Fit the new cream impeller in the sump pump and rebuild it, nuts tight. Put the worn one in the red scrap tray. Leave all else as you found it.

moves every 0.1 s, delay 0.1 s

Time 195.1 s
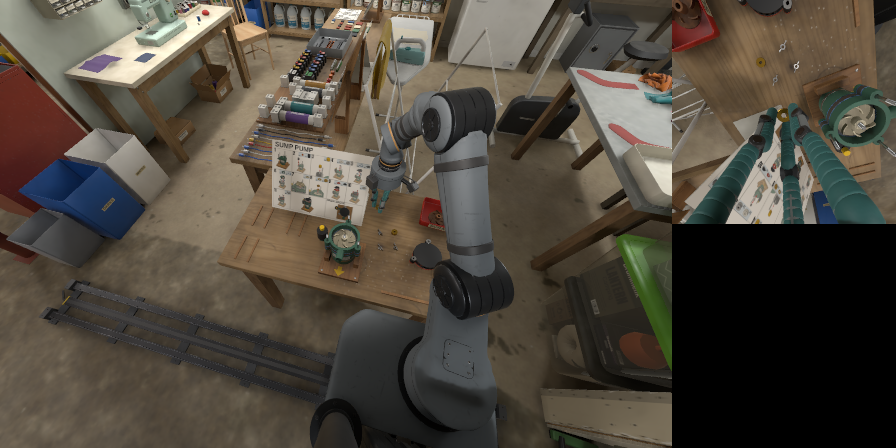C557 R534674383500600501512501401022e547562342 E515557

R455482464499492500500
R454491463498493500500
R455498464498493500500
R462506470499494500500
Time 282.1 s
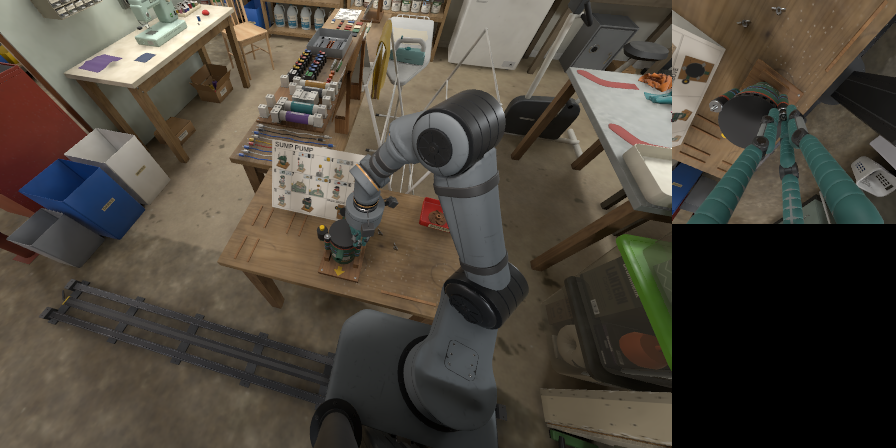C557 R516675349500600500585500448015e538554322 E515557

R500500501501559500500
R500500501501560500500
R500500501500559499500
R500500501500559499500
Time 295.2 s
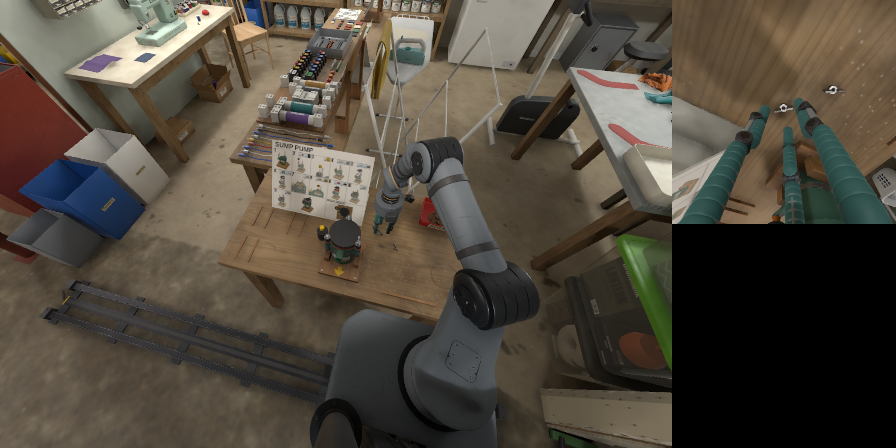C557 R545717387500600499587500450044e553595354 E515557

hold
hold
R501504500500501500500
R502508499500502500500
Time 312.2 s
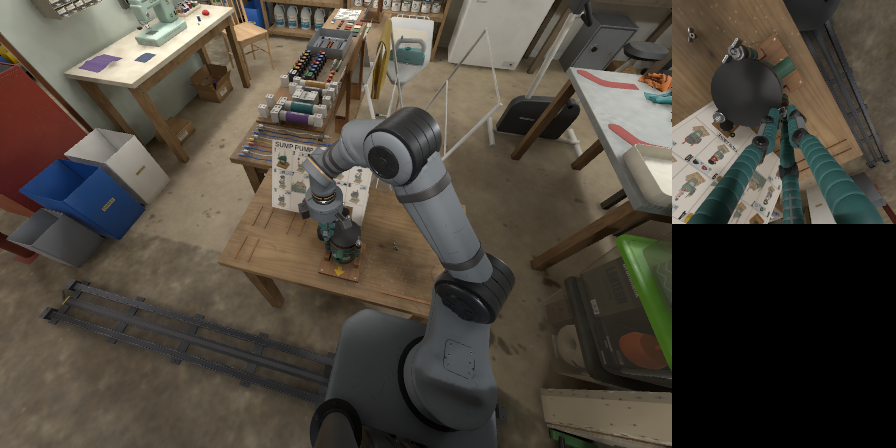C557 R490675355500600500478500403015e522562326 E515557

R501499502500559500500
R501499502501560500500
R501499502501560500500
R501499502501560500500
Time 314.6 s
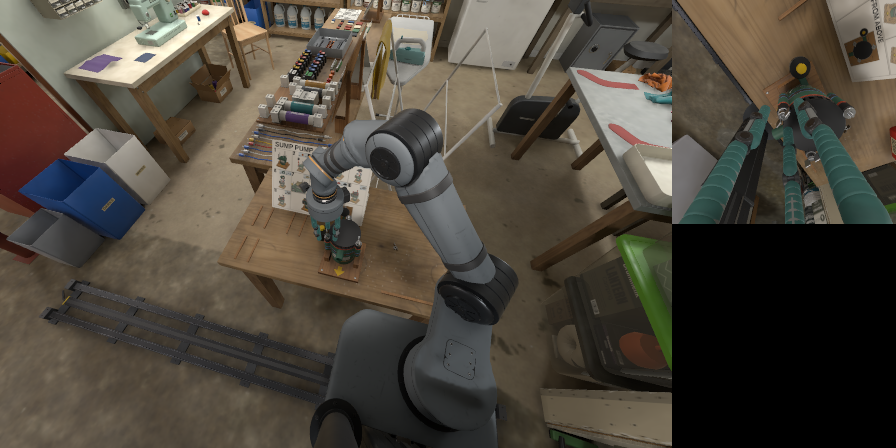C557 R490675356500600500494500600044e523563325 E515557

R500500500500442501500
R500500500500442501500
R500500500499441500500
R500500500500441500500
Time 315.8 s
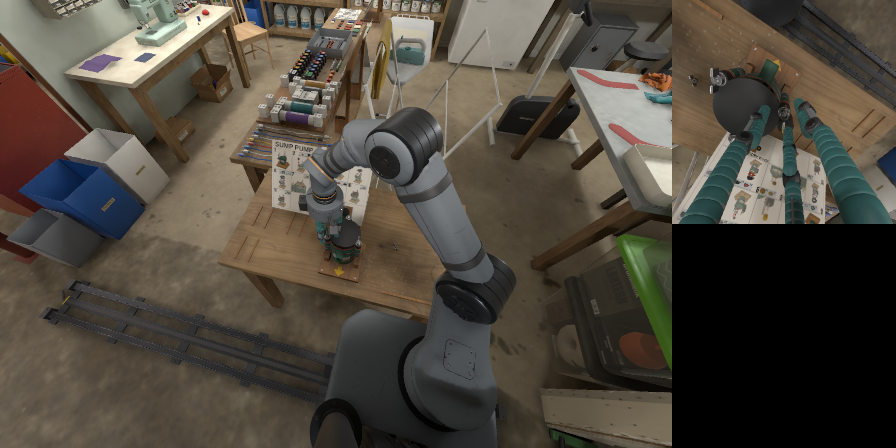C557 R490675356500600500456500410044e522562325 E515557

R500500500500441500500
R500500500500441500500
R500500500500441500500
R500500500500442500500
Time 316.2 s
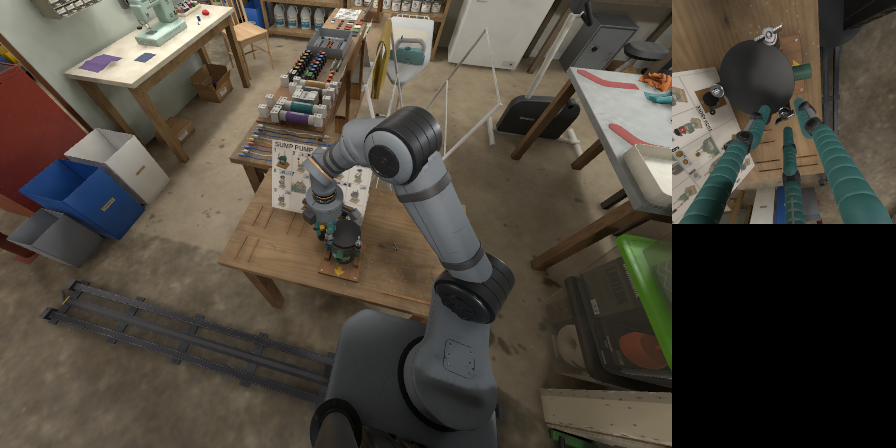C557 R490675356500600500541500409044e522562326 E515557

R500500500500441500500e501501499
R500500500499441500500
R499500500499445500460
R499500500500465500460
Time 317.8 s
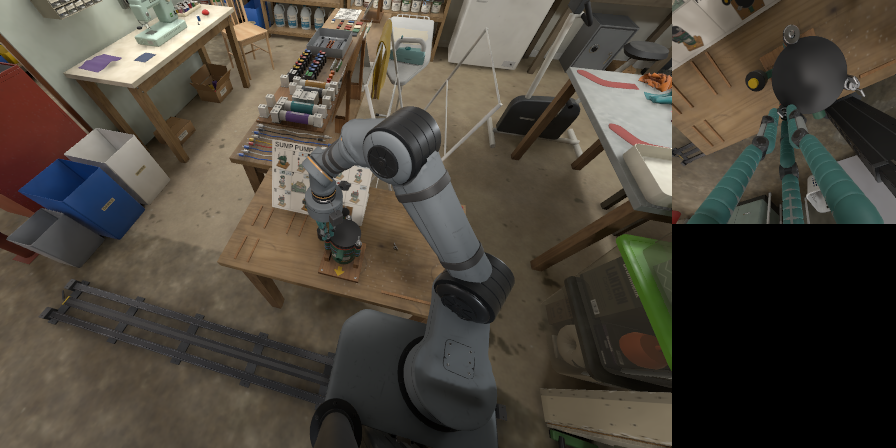C557 R490675356500600500600500503015e522562325 E515557

R501500500500558500500
R501500500500559500500
R500500500500560500500e502504500
R500500500500559499500
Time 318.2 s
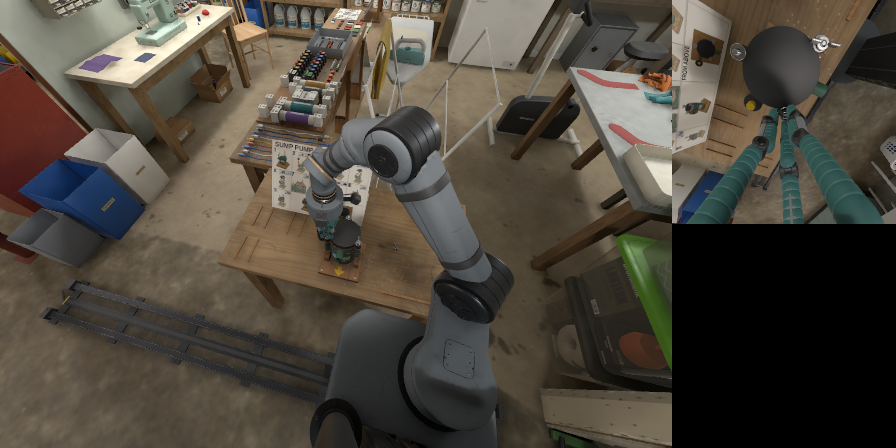C557 R490675356500600500572500431015e522562326 E515557

R500500500501558500500
R500500500501559499500
R500500500500560499500
R500500501500559499500
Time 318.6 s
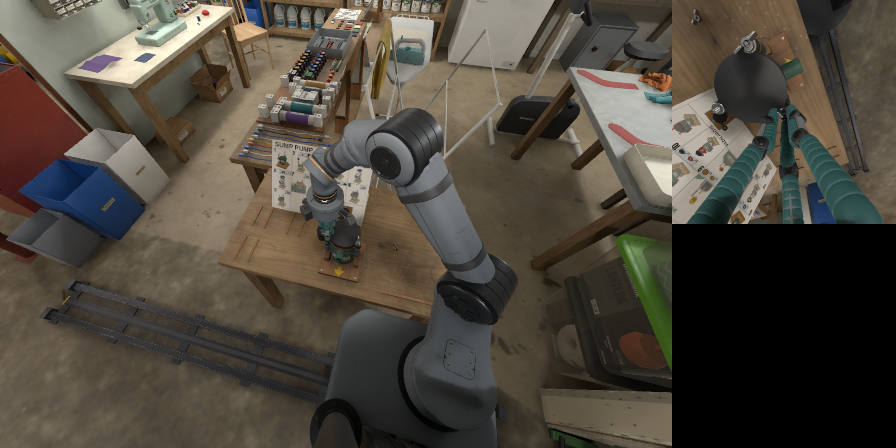C557 R490675356500600500493500400015e522562326 E515557

R500500501500559499500
R500500501501559499500
R500500501501560499500
R500500501500560499500
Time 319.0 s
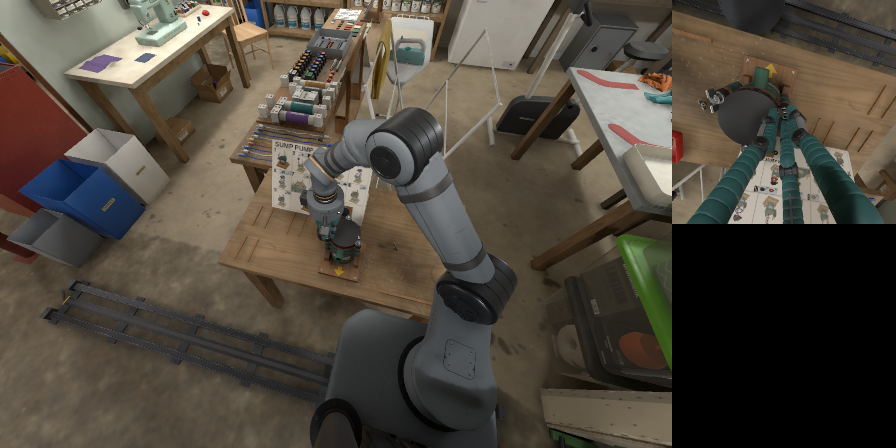C557 R490675356500600500419500441015e523562326 E515557

R500500502500559499500
R500500502501559499500
R500500502501560499500e502504498
R501500502500560499500
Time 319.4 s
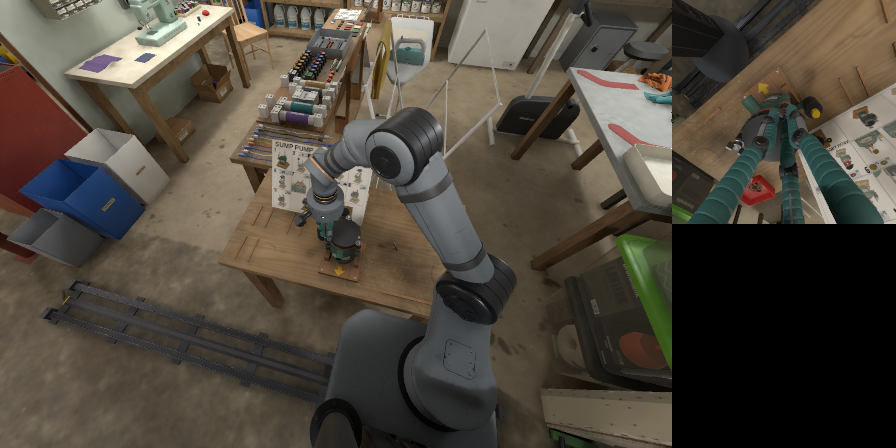C557 R490675355499600500403499525015e523562326 E515557

R501500502500560499500
R501500502500560499500
R501500502500559499500
R501500501500559498500
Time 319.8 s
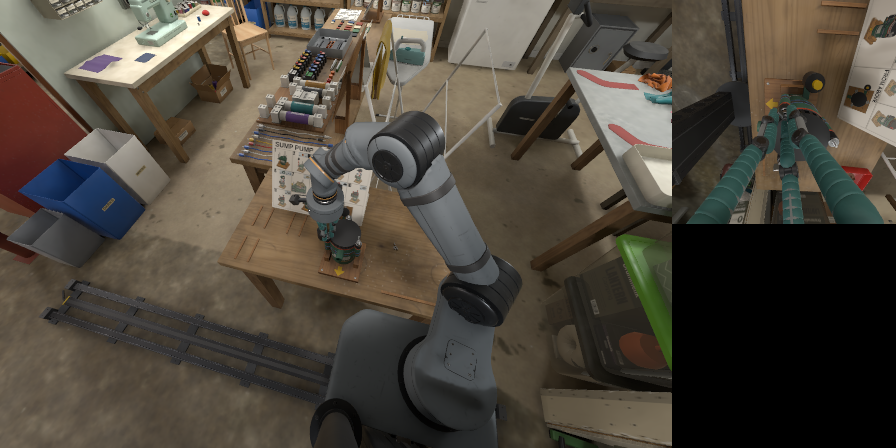C557 R490675355499600500458499591015e524563325 E515557

R501500501500559498500
R502500501499555499530
R502500501499535499500
hold
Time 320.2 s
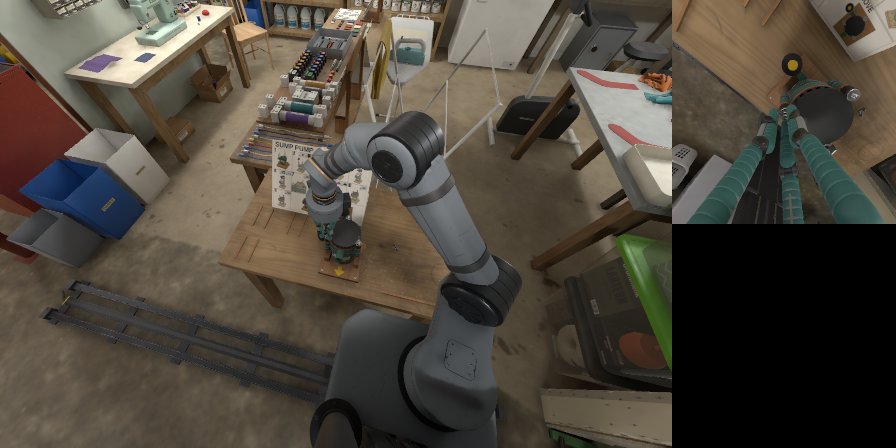C557 R489675355499600501541500591017e524563325 E515557

hold
hold
R499500499500500500500
R500500500500496500500
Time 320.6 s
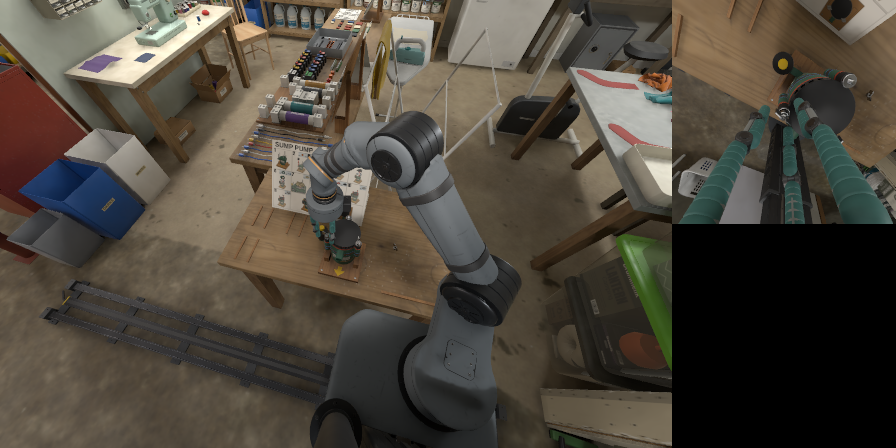C557 R490675356500600500551500586045e523563325 E515557

R501500500500476500500
R501500501500454500500
R500500501500443500500
R500500500500441500500
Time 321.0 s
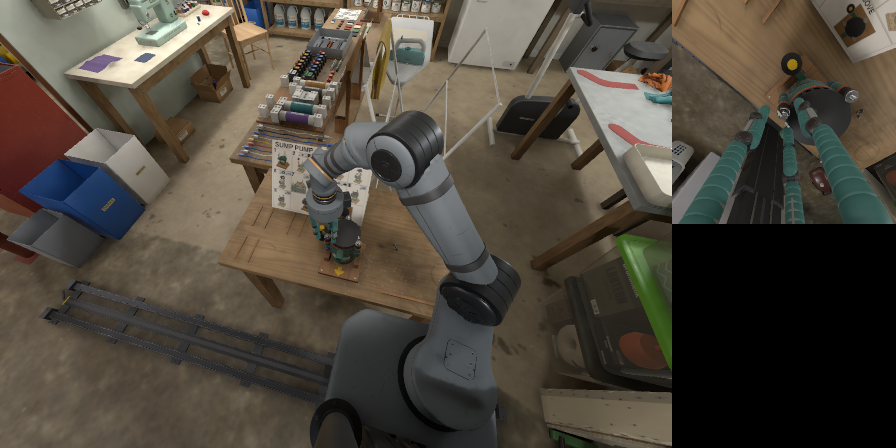C557 R490675356500600500519500598045e523563325 E515557

R500500500500441500500
R500500500500441500500
R500500500499442500500
R500500500499442500500
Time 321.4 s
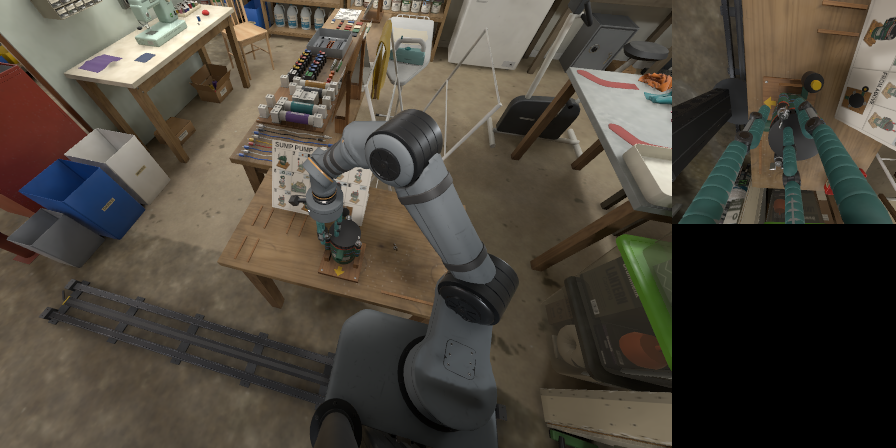C557 R490675356500600501437500577045e522563325 E515557

R500500500499442501500
R500500500500441501500
R500500500500441500500
R500500500500441500500
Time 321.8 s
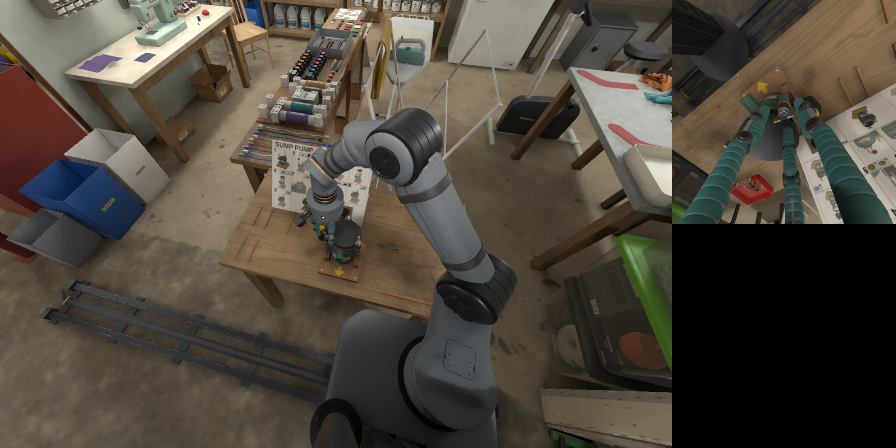C557 R490675356500600500400500502045e522562325 E515557

R500500500499441500500
R500500500499442500500e503503499
R500500500500442500500
R501500500500442500500
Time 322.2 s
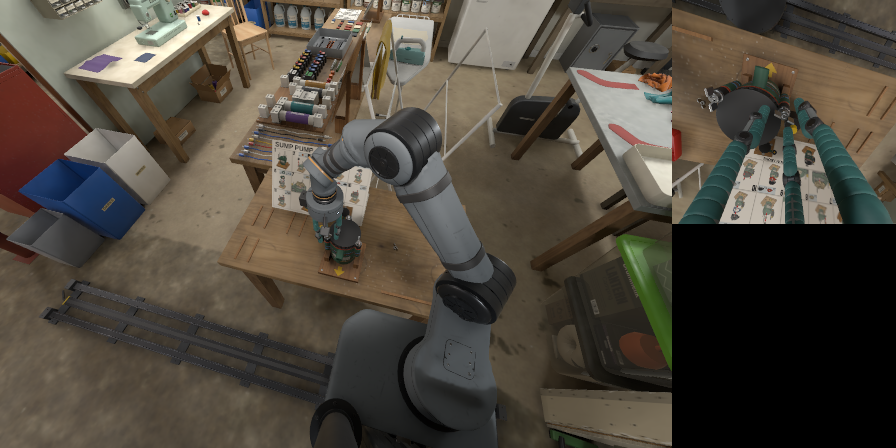C557 R490675356500600500435500424045e523563325 E515557

R499500500500442500500
R499500500499441500500
R500500500499442500500
R501500500500441500500
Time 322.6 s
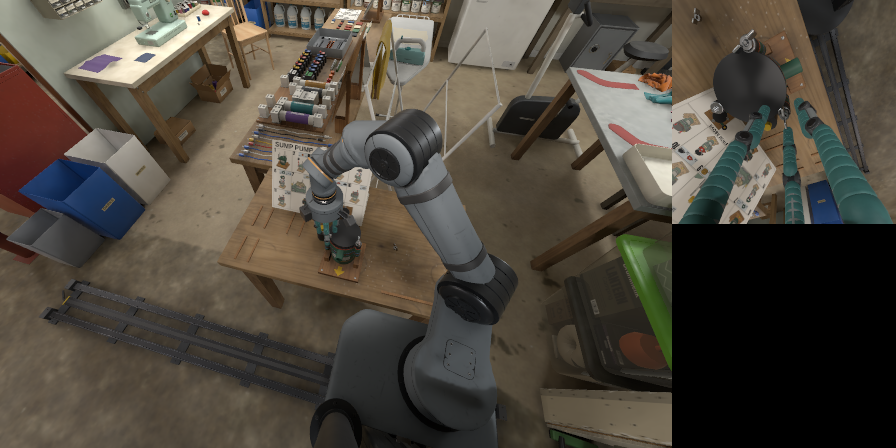C557 R490675356500600500515500401045e522563325 E515557

R500500500500441500500
R500500500500441500500
R500500501499442500500
R501500501499446500460
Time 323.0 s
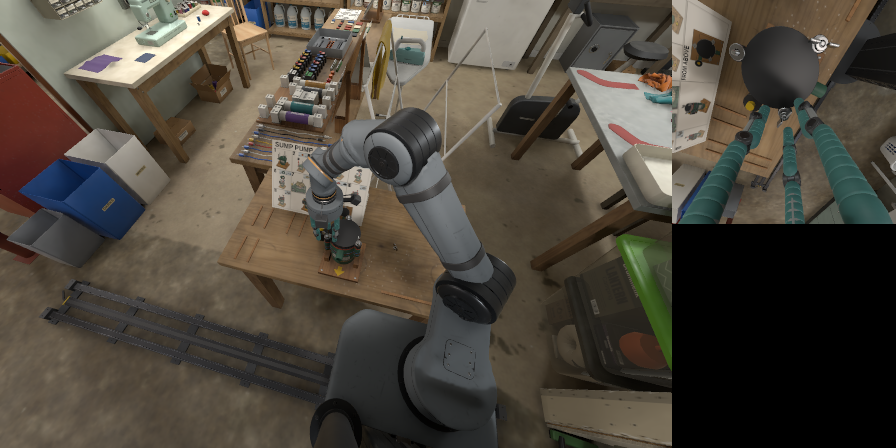C557 R490675356500600500586500449045e522562326 E515557

R500500501500465500460
R500500500500488500460
R500500499500498500460
R500500500
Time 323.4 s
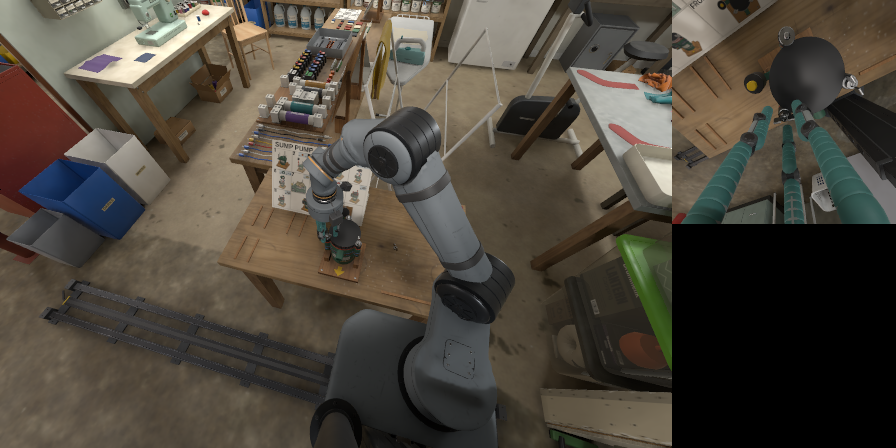C557 R490675356500600500600500499032e522562326 E515557

hold
hold
hold
hold
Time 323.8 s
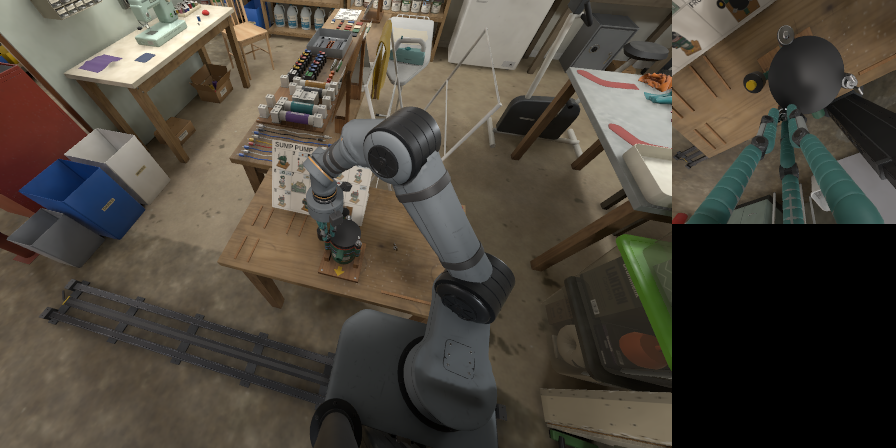C557 R490675356500600500600500499016e522562326 E515557

hold
hold
hold
R500500501501525500500
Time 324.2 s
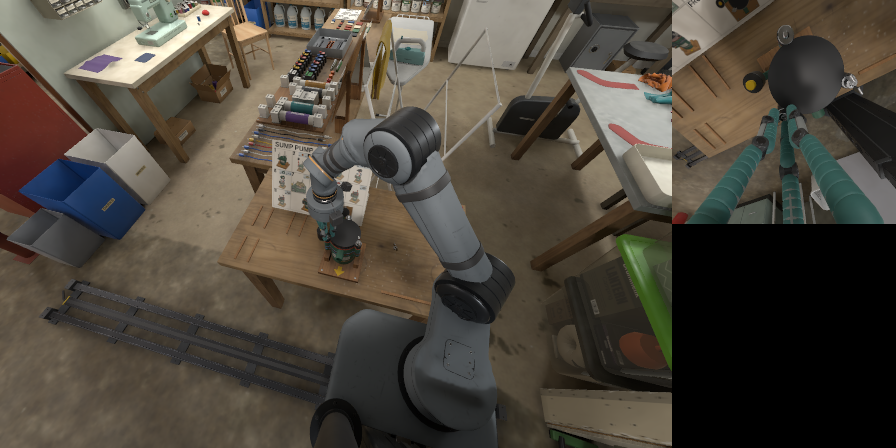C557 R490675356500600499600500499015e522562326 E515557

R500500501501549500500
R500500501501558500500
R500500501501558499500
R500500501501559499500e501502498
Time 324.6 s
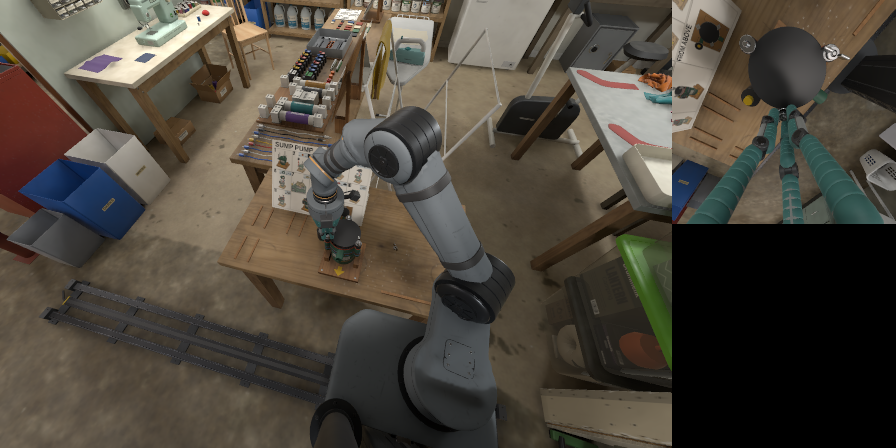C557 R490675356500600499584500446015e522562326 E515557

R500500501501559499500
R500500501501560499500
R501500501500559499500
R501500501500559499500
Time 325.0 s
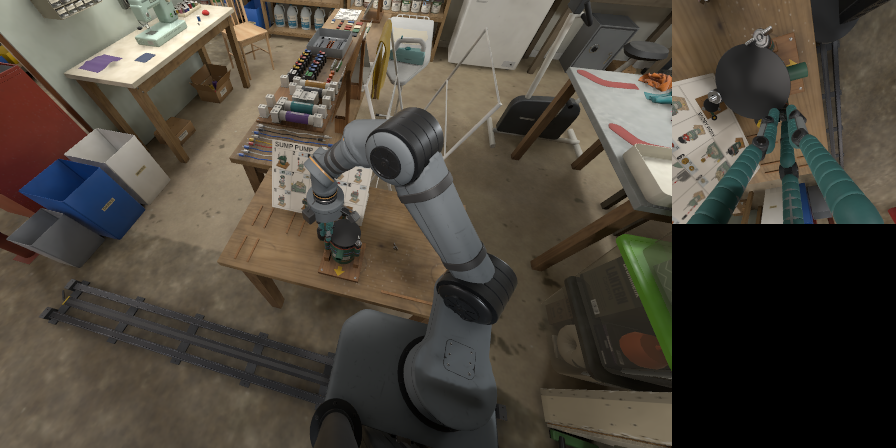C557 R490675355499600500512500401015e523562326 E515557

R501500501500560498500
R501500501500560498500
R501500501500560499500
R501500501500560499500
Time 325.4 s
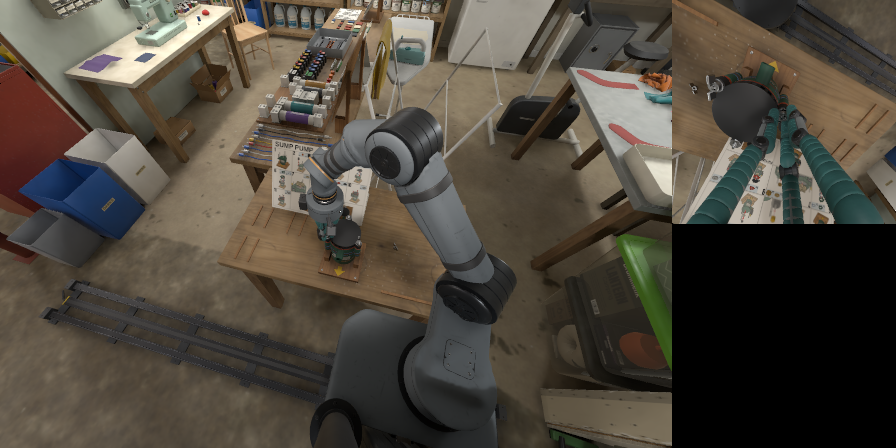C557 R490675355499600500432500426015e522562325 E515557

R501500501499559499500e502503500
R501500501499559499500
R501500501499559499500
R501500501499560500500
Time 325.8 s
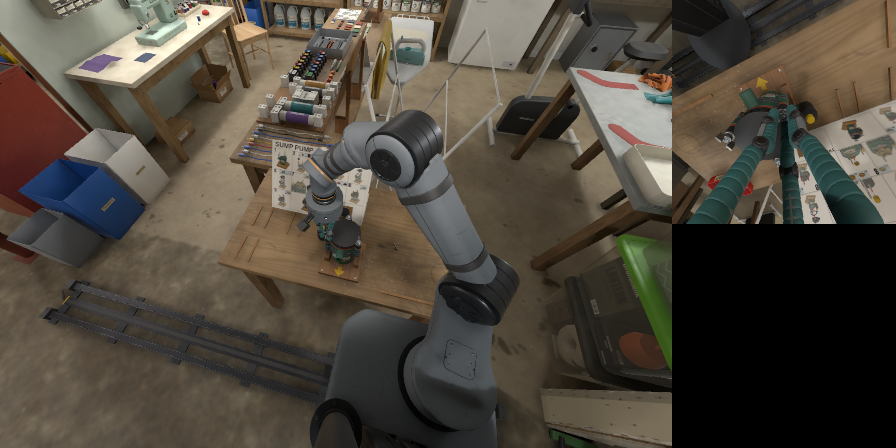C557 R489675356500600501400500505015e522563325 E515557

R501500501500559500500
R501500500500559500500
R501500500500559500500
R501500500500559500500
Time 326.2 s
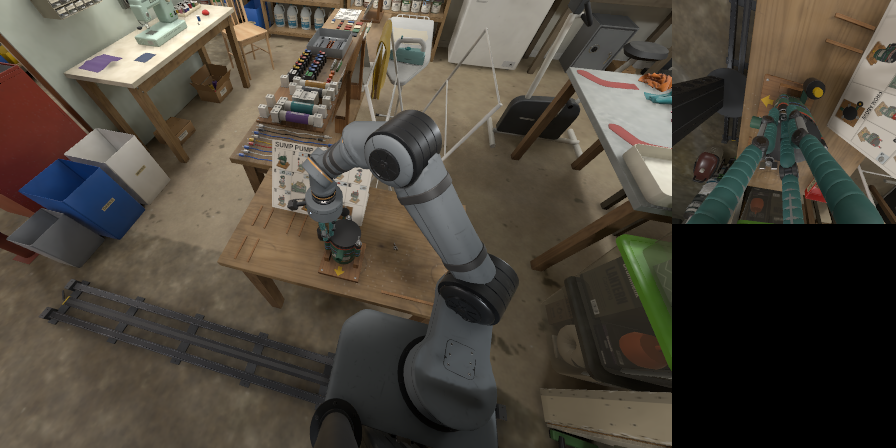C557 R490675356500600500440500580015e522563325 E515557

R501500500500559500500
R501500500500560500500
R500500500500555500530
R500499500500534500500
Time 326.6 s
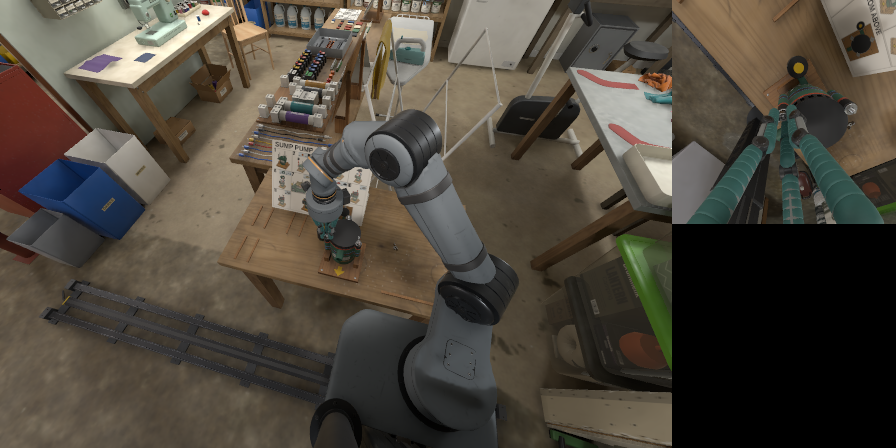C557 R490675356500600500523500597015e522563325 E515557

hold
hold
hold
R500500500500500500500
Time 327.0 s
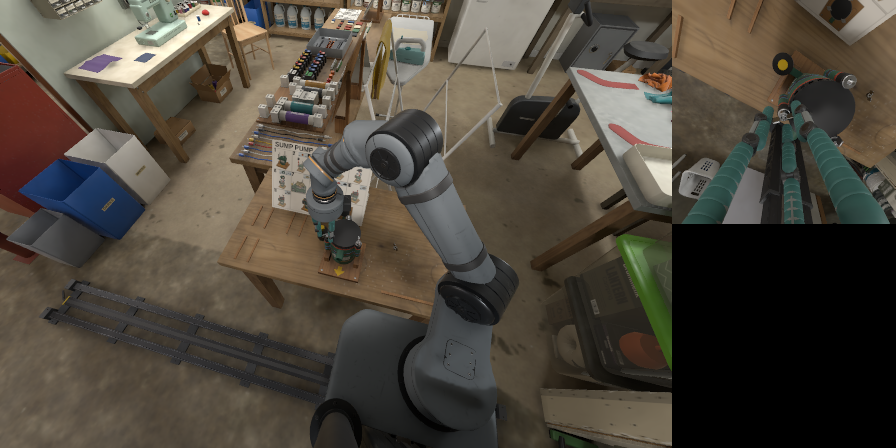C557 R490675356500600500551500586038e523563326 E515557

R500500500500496500500
R500500500500476500500
R500500499500454500500
R500500499500443500500
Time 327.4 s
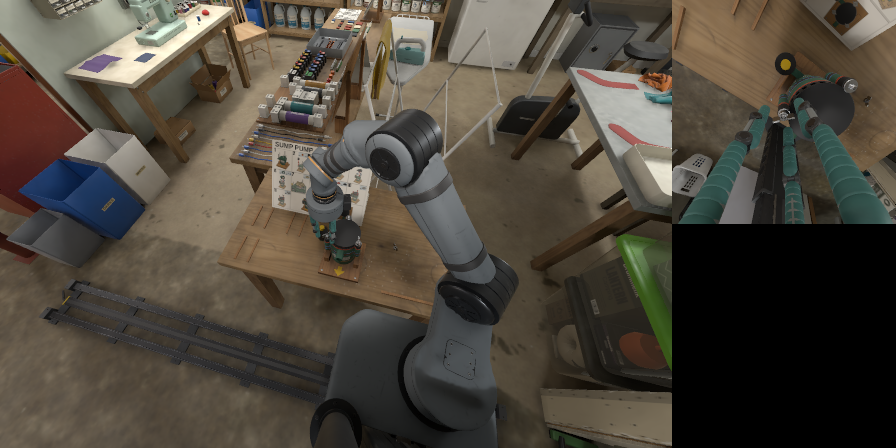C557 R490675356500600500538500592045e522563325 E515557

R500500500500442500500e501502499
R501500500500442500500
R501500500499441500500
R500500500499441500500
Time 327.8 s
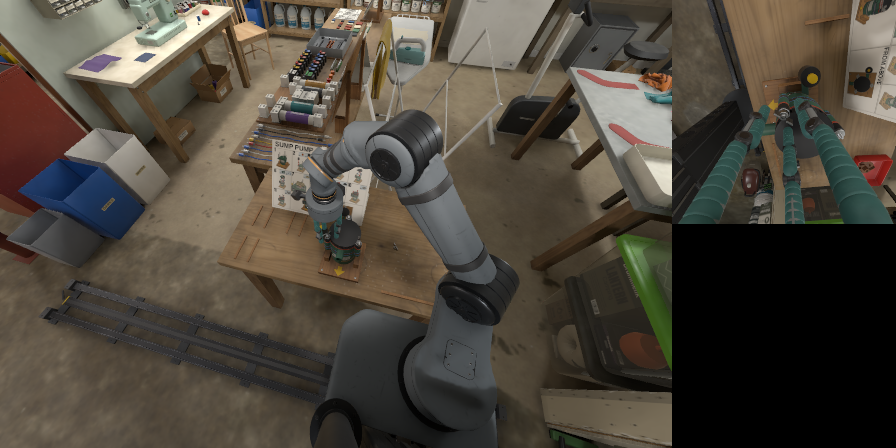C557 R490675356500600500455500590045e523563325 E515557

R499501500500442501500
R500500500500441501500
R501500500500442500500
R500500500499442500500
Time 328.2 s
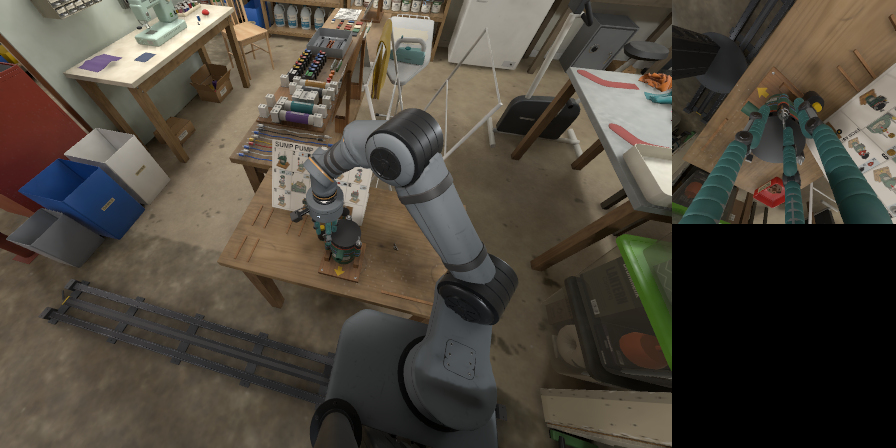C557 R490675356500600500403499523045e523562325 E515557

R499500500499441500500
R500500500500441500500
R501500500500441500500
R500500500500441500500
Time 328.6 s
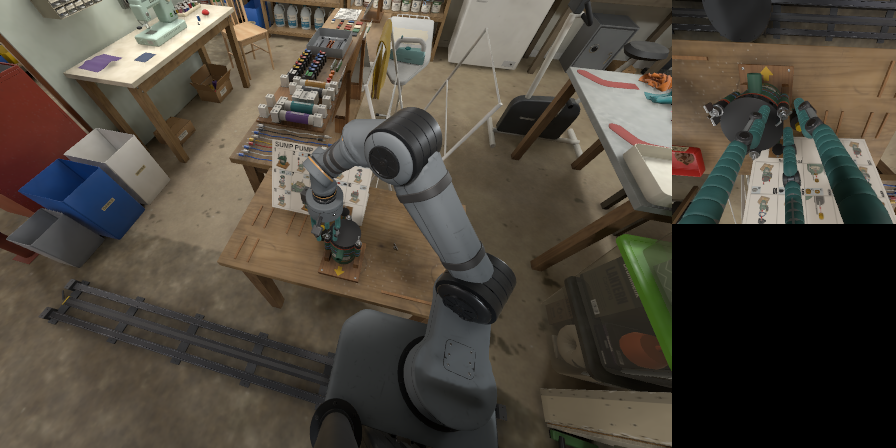C557 R490675356500600500419500441045e522562325 E515557

R500500501500442500500
R500500500499442500500
R500500500499441500500
R500500500500441500500
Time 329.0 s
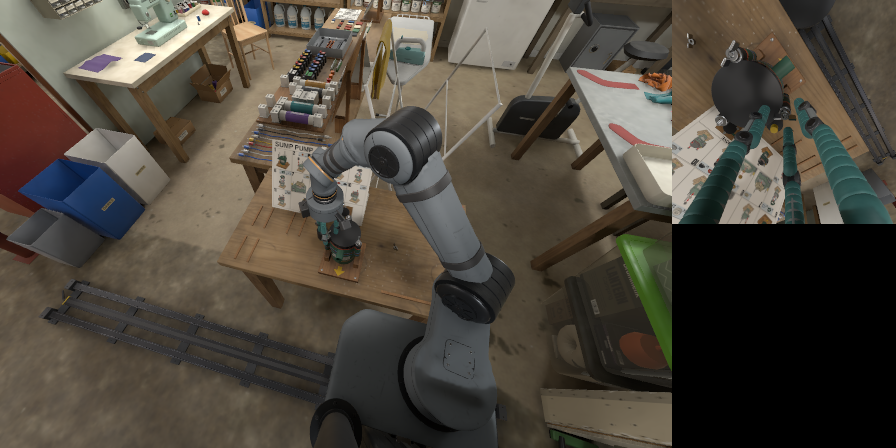C557 R490675356500600500493500400045e522562326 E515557

R500500500500442500500
R500500500500442500500
R500500500500442500500e502504499
R500500499500441500500
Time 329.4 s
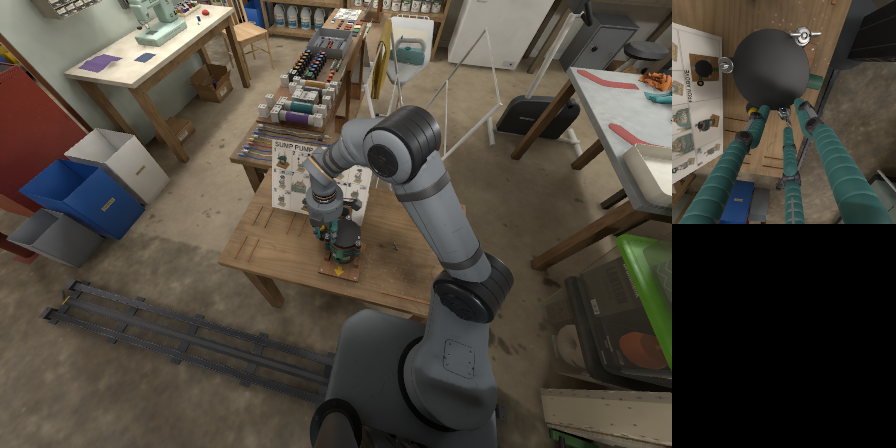C557 R490675356500600500572500431045e522562326 E515557

R501500499499446500460
R500500499499466500460
R500501500500488500460
R500500500500498500462
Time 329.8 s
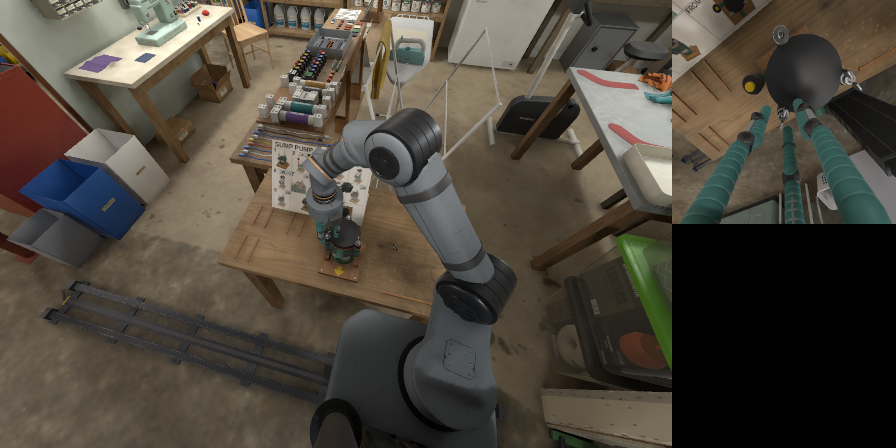C557 R490675355500600500600500497038e522562326 E515557

hold
hold
hold
hold
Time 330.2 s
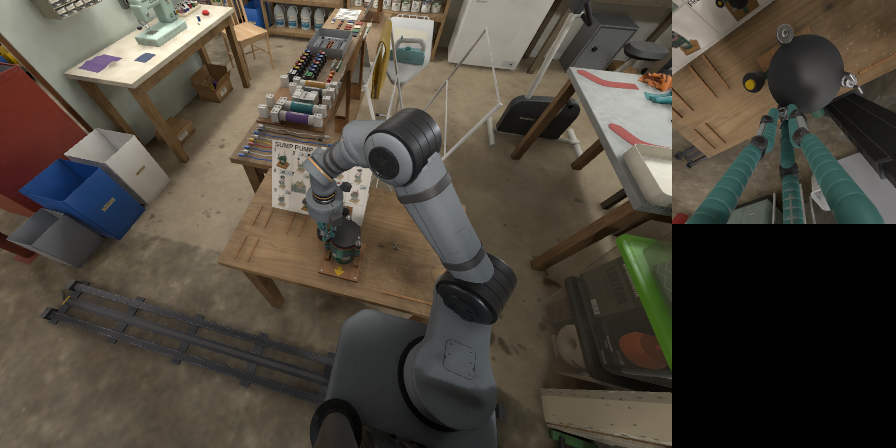C557 R490675355500600500600500499017e522562326 E515557

hold
hold
R500500501500500500500
hold
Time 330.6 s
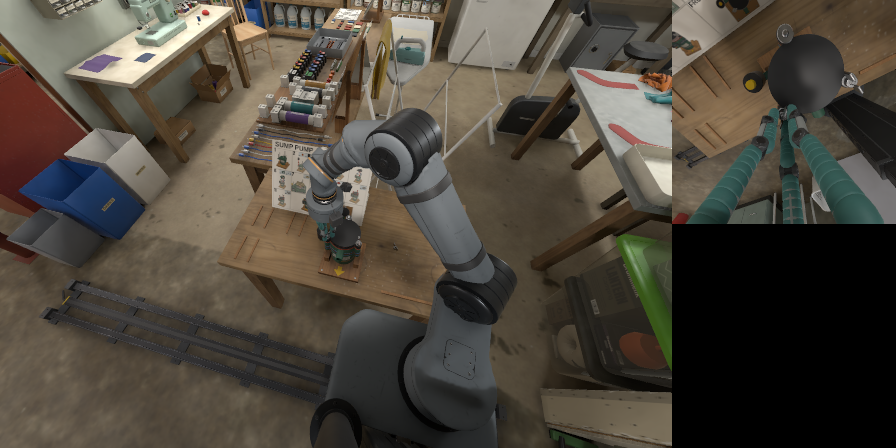C557 R490675355500600500600500499016e522562325 E515557

hold
R500500501500524500500
R500500501500548500500
R500500501500558500500
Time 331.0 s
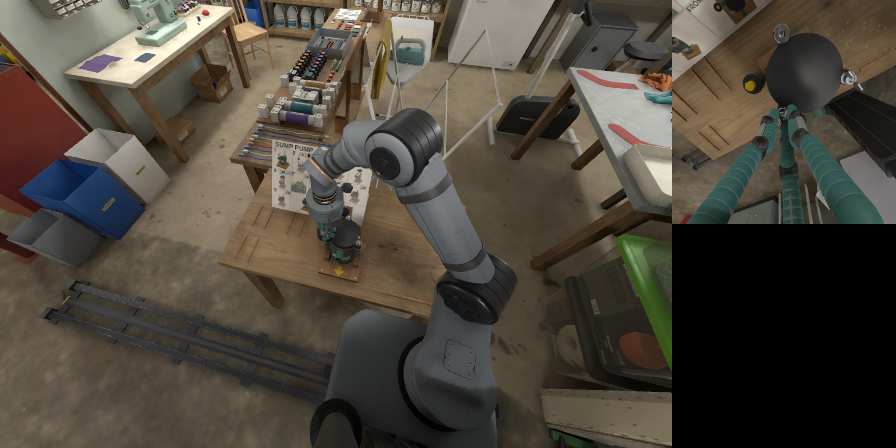C557 R490675355500600500599500485015e522562325 E515557

R500500501500559500500
R500499501500558500500
R500499501500559500500
R500499501500559500500
